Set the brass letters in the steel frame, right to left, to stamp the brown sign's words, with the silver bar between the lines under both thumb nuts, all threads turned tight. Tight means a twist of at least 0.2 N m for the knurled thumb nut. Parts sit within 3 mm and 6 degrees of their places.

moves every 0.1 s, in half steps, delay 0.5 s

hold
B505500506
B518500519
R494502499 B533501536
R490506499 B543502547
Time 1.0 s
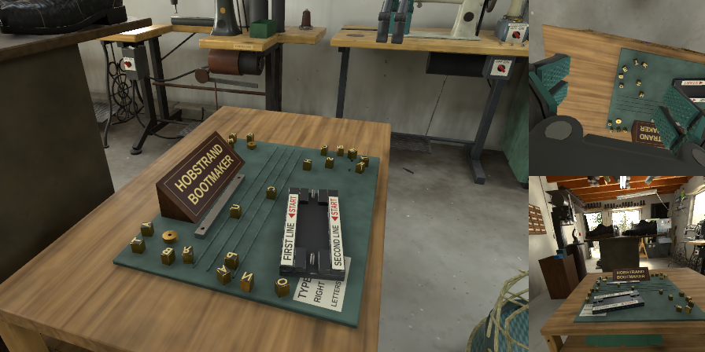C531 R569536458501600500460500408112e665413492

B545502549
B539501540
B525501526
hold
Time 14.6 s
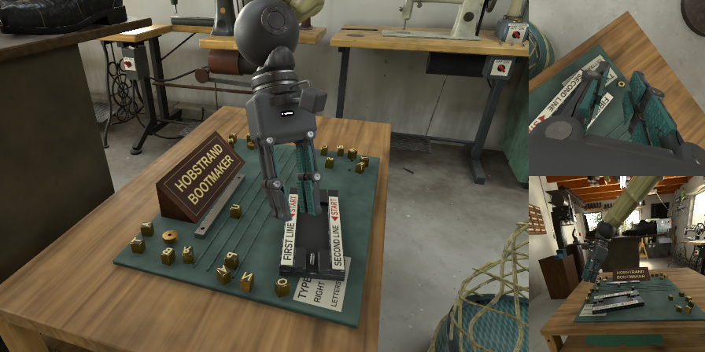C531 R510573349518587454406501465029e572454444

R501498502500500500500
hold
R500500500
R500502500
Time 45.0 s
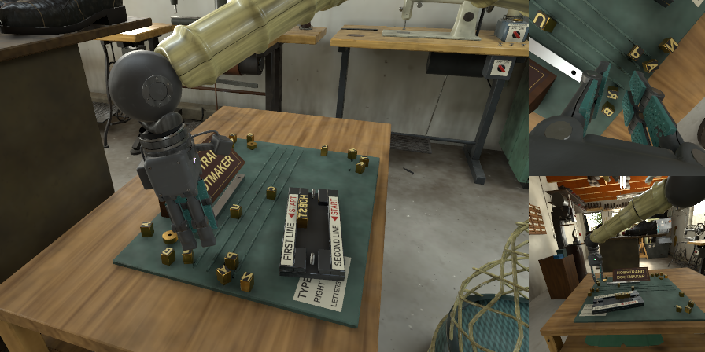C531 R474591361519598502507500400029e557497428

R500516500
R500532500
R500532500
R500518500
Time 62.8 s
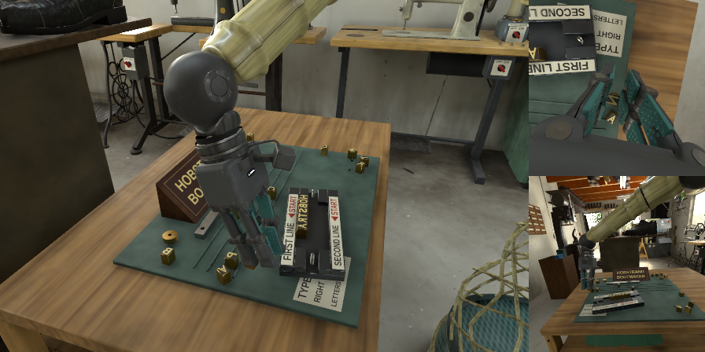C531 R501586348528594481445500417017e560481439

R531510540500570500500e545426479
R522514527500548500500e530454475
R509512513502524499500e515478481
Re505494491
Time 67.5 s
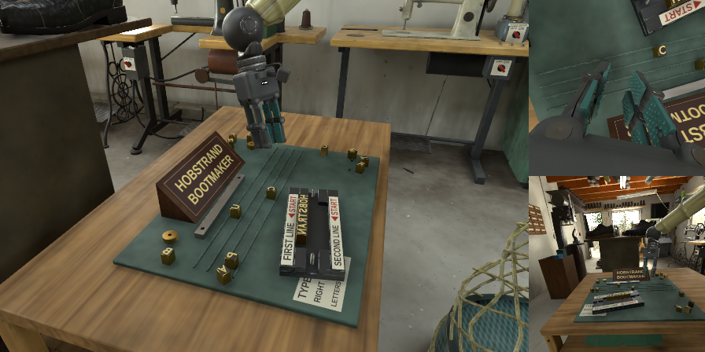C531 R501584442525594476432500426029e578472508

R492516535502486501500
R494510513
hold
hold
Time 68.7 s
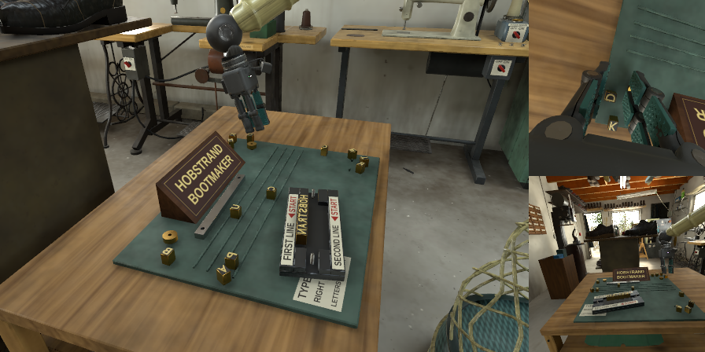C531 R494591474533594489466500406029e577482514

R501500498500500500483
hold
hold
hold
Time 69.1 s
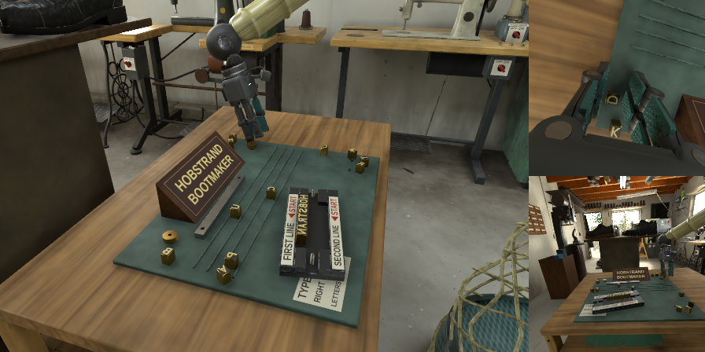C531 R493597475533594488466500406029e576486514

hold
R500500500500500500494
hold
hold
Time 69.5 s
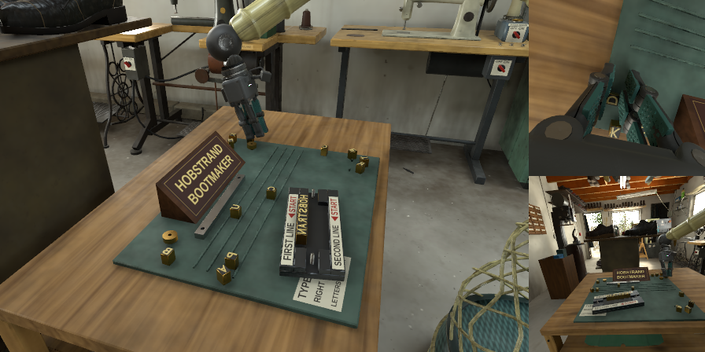C531 R493597475533594488466500406017e576486514

R501484498
R501468496
R504458486500504500500
R507460469500510500500
R511464439500520500500
R519470410500530500500e502466484
R523476386500538500500e502464478
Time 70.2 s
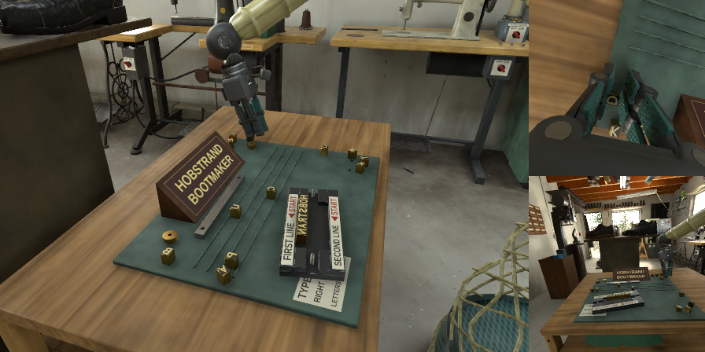C531 R493594475533594488466500406017e577484514

R527486373498542499500e497464466
R527494364498544499500e493464457
R527496364498546499500e492464452
R525498364498546499500e490464445
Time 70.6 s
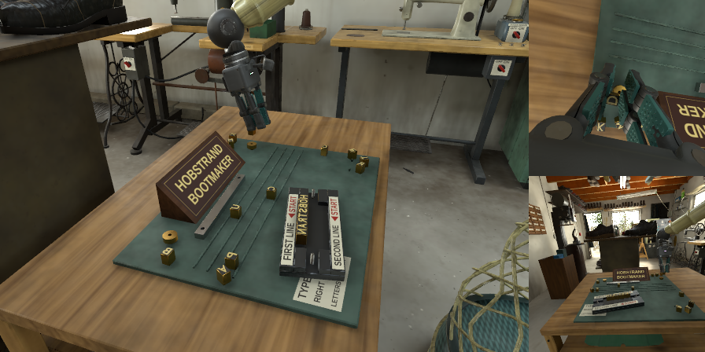C531 R496586462531594484453500412017e578477511

R525500364498546499500e490462437
R525500364499546502500e490460429
R527498364499546502500e491460419
R524498366498544499500e494458409
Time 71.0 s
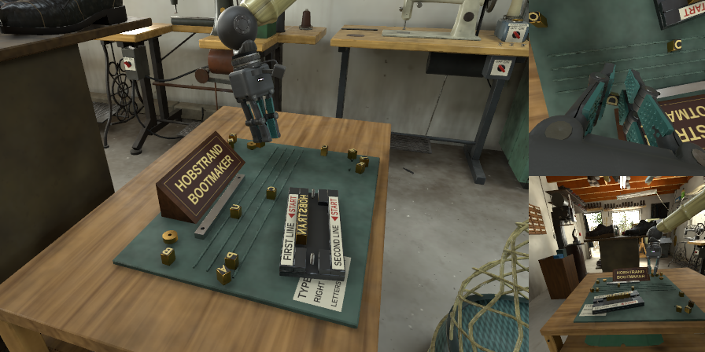C531 R501584438525594477431501428017e577471505

R524500368498544499500e495458397
R522502367499546502500e498458385
R523504370499546502500e504460379
R522506382500540500500e507468382
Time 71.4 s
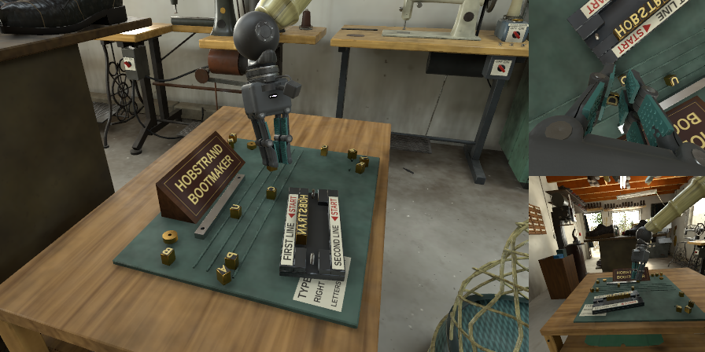C531 R507584405514594469409501459017e575460486

R519510401498534499500
R511510430498524501500
R507506458499514502500
R503502482500506500500
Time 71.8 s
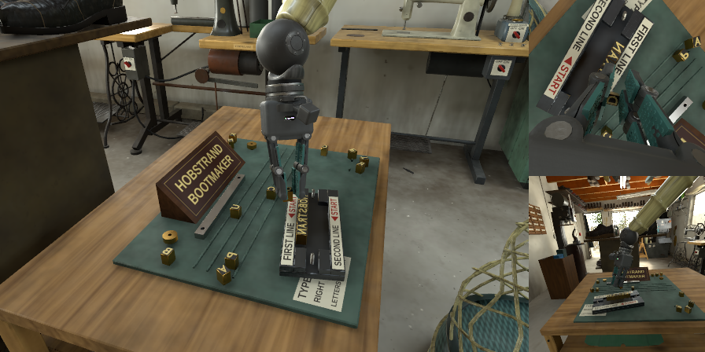C531 R512585377503594466400501491017e574451462

hold
hold
hold
R501512498
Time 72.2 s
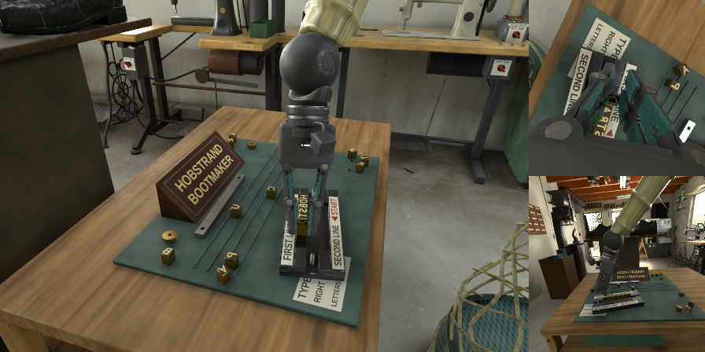C531 R516587361497594466401501510017e576448444

R500522500
R501520504
R500510506
R501510504
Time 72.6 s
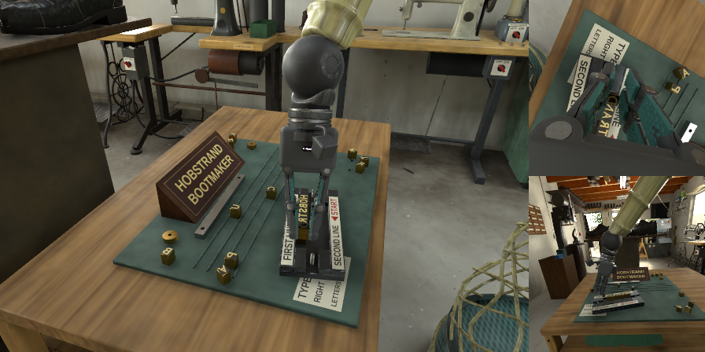C531 R516587360497594466401501511017e576448443

R499516502
R496514499
R494506500
R496504501501502502500
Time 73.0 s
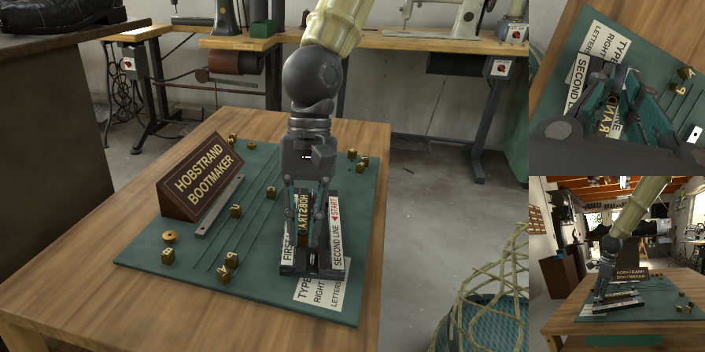C531 R516590361497594466401501511017e574450443

R499506502
hold
R498502499
hold
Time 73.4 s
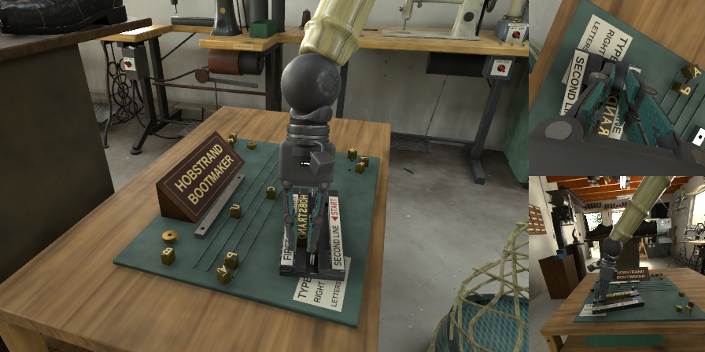C531 R515593361497594466401501511017e573451443

hold
R500500500500500500510
R501500498500500500509
hold
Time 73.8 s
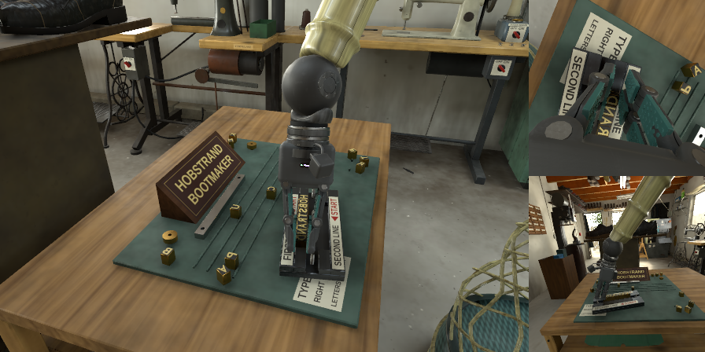C531 R515594361496594466401500512017e573452442

R501498498
hold
hold
hold
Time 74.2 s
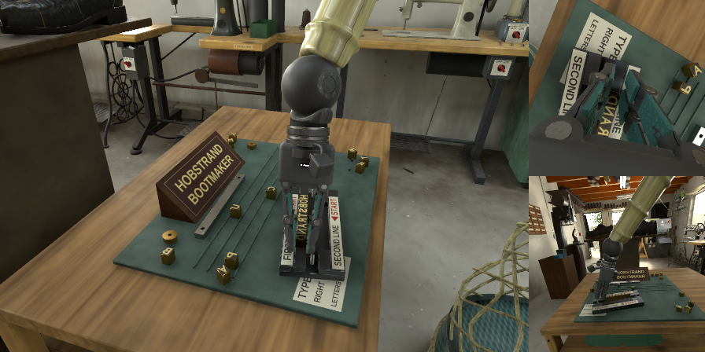C531 R515594361496594466401500512027e573452441

hold
R500484500
R500470500500498500503
R498468499500490500500
R496478499500480500500e490512535
R488484499500462500500e478534550
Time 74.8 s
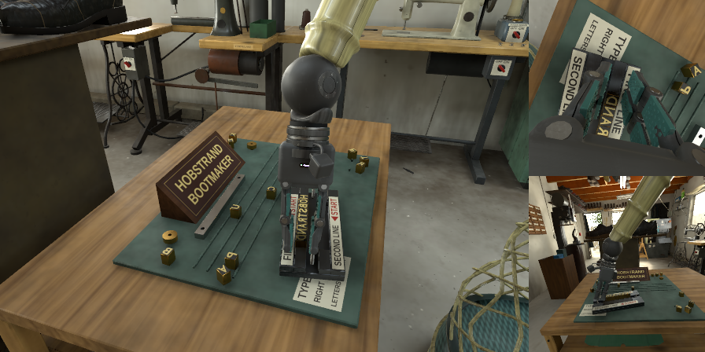C531 R515594361496594466401500512026e574451441

R484484500500440500500e467554553
R475484499501418498500e458574549
R471490500501402498500e454590533
R466496503501394498500e454598508
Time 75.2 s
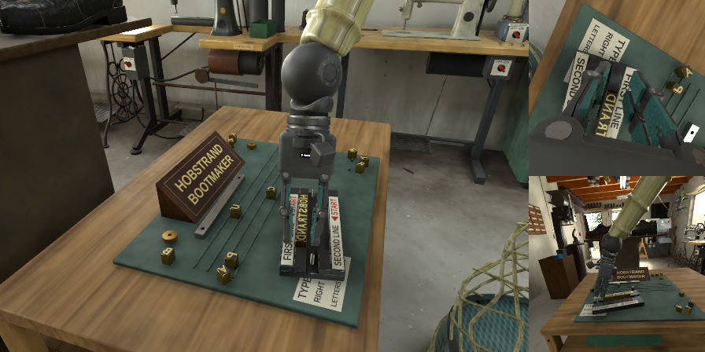C531 R515588361498594466400500507029e574450445

R463498506500388500500
R461498508500386500500
R461500508500386500500e475572439
R457502507500388500500e481566433
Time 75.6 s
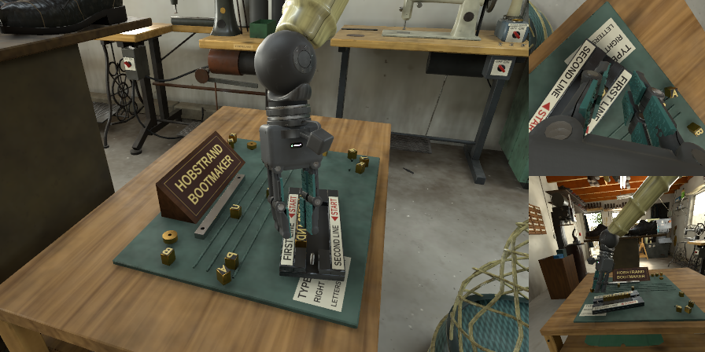C531 R510585361514594470409500458029e566465454

R454502508502392501500e489554428
R452500508502392501500e495540426
R450500507502392501500e499530429
R445498506501390502500e501520442
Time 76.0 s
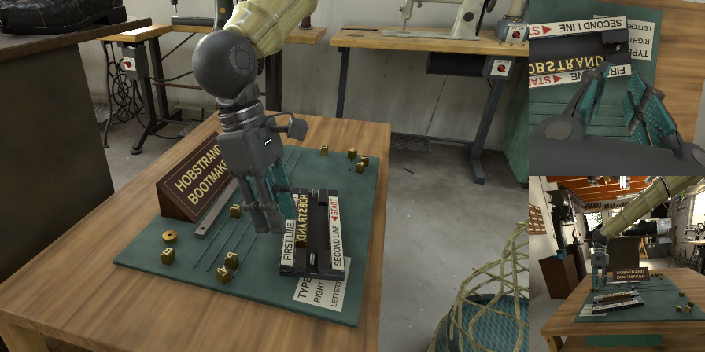C531 R502584363533594490470500404029e559483447

R443500503501390502500e504512455
R440500500501390502500e505504466
R438500498501386502500e505496483
R438502493501386502500e504492499
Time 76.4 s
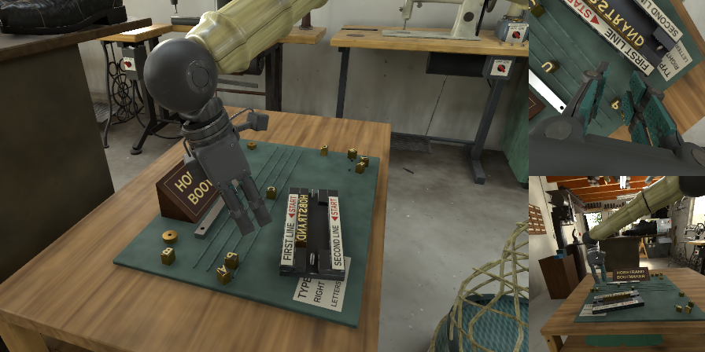C531 R492584365531594516549499413029e557493433

R436504491499386502500e501492513
R437510489499386502500e497496526
R440516486499390502500e495502532
R450520484499404502500e494510536
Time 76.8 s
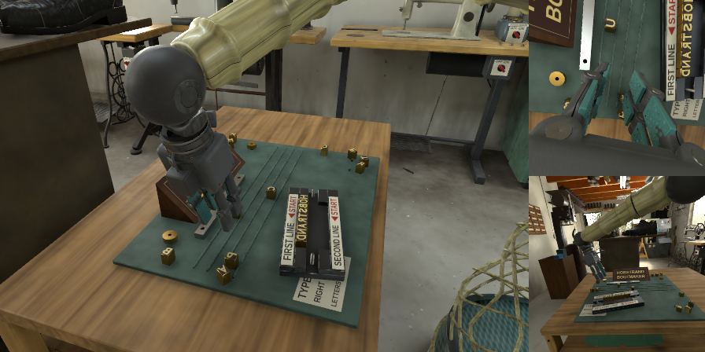C531 R479584366510594533597498476029e558495426

R460522487498422501500e494514536
R474520489498444501500e495514528
R484512491499464504500e497508520
R491506493499480502500
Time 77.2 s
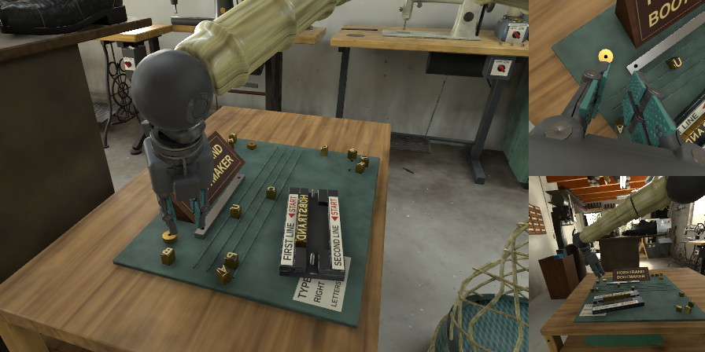C531 R467586365485594531588498548029e557495428

hold
R501502498
hold
hold
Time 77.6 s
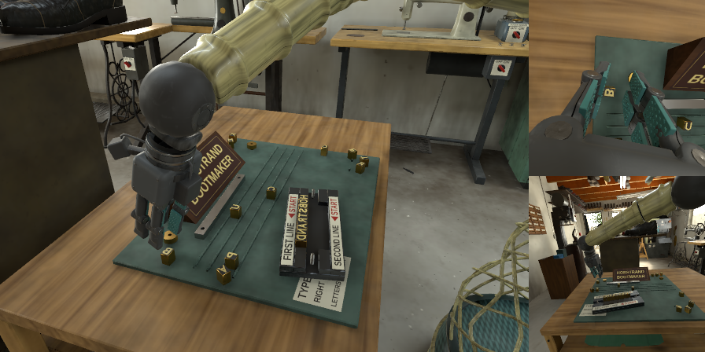C531 R458590362470594516544499590029e555499435

hold
R500516500
R500530500500498500500
R501530498
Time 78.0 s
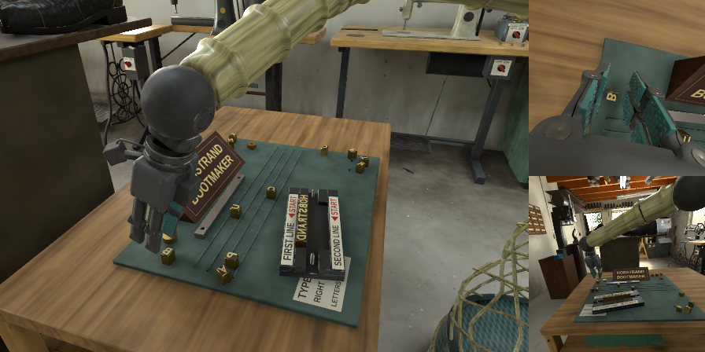C531 R457591362469594514539499592029e555499435

R501518498
hold
hold
R499500502500500500483
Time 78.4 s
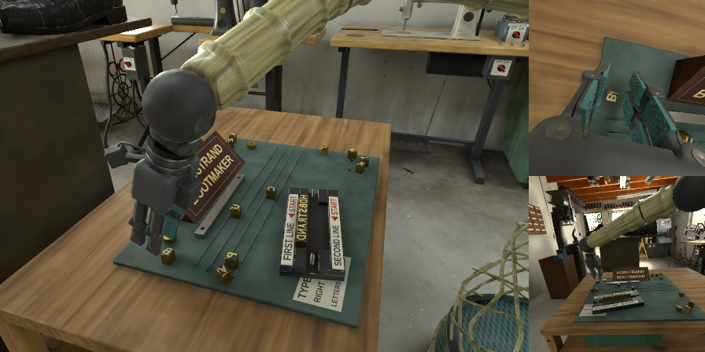C531 R457594362469594514538499592029e555501435

hold
hold
hold
hold
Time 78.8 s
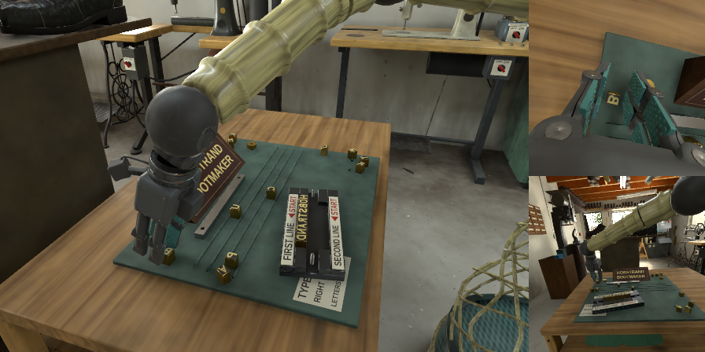C531 R457597361469594514538499592029e555502435

R500500500500500500494
hold
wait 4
R502500501
hold
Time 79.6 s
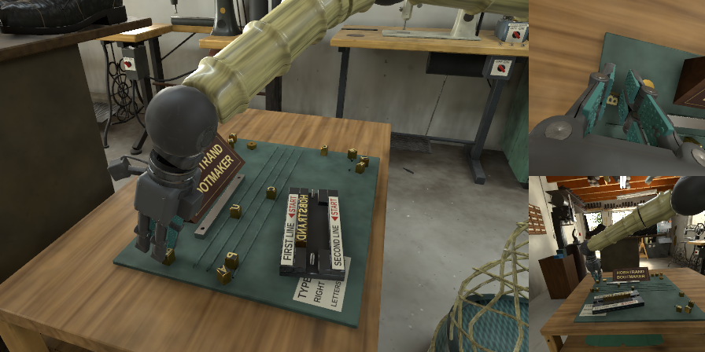C531 R457597361469594514538499592017e555502435

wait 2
R500484500
R500470500500502500500
R505462504500510500500
R512466508500520500500e503480503
R523470513500538500500e504478499
R536472520500560500500e508472494
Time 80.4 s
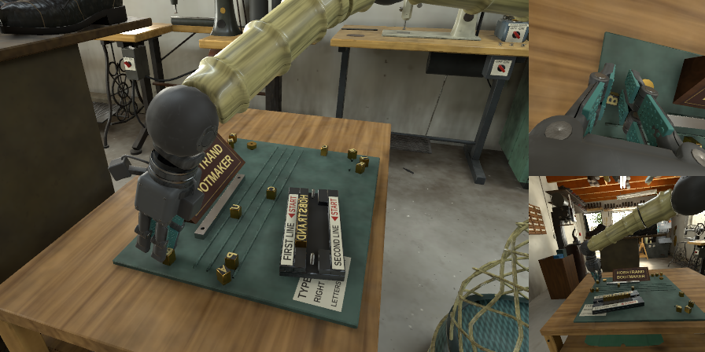C531 R457597362469594514538499592017e555501435

R550474528500582500500
R563480534500598500500
R569486536501608498500e506480493
R574492533501614498500e501492502
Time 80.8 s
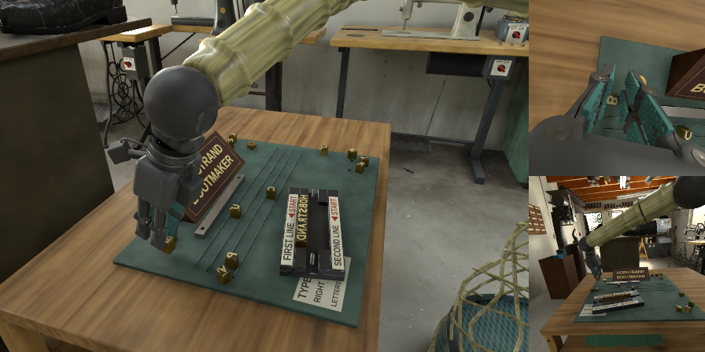C531 R458590362470594516545499589017e556498435

R575498531501616498500e501494513
R576500527501616498500e501490525
R574500524501614498500e500488537
R571500521501612498500e501484550
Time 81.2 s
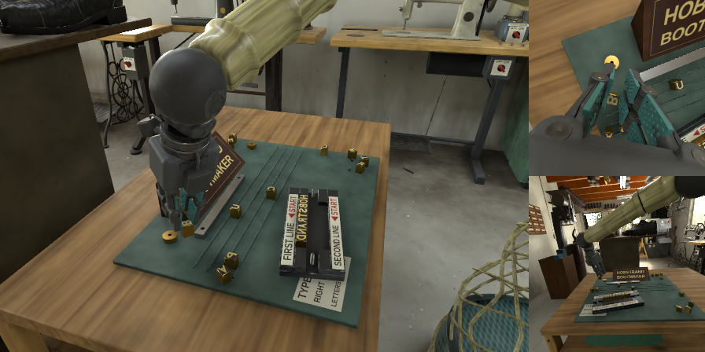C531 R471585369485594531591501542017e558489434

R569500519499612498500e504476561
R568498518499614498500e510466575
R566498516498616499500e514460585
R562498515498616499500e521452589
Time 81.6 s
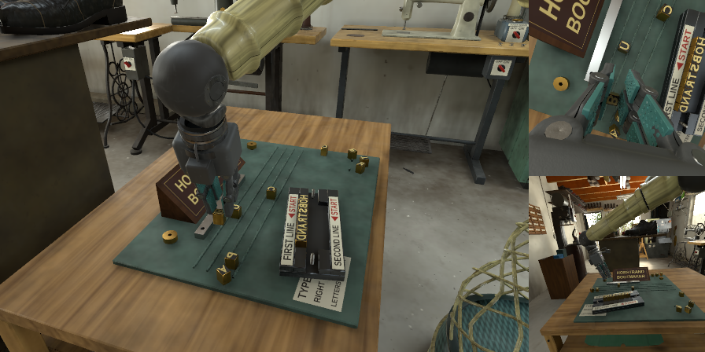C531 R486584375513594531592501460017e558486439

R558498514498614499500e529442583
R556498513498614499500e538432575
R553500517498616499500e545424564
R549500518498616499500e551416547
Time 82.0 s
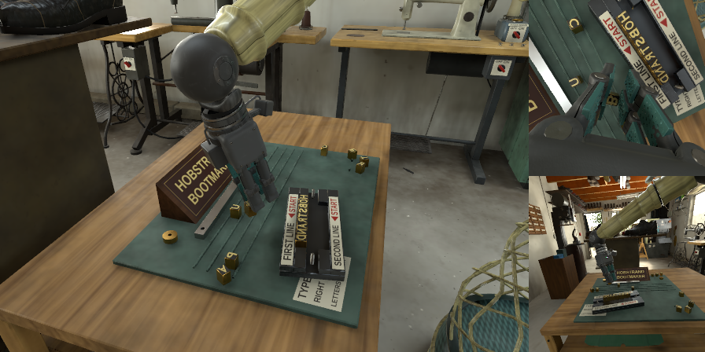C531 R501584379532594512532501405017e560479454

R547502519498612499500
R542506520498608499500
R536506520500592500500
R528506518500574500500
